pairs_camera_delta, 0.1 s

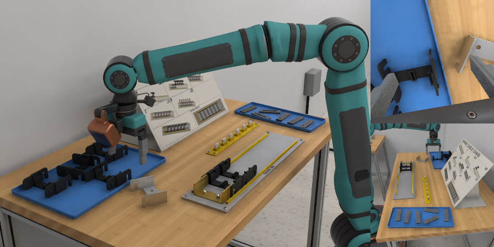R -157 84 1336, 2 93 37, 81 20 -55, 101. Camera 1504, -2 -93 -37

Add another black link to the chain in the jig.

position x=-50 y=+11 z=+5 rotation rx=-0.4 ry=+0.4 rz=+0.3
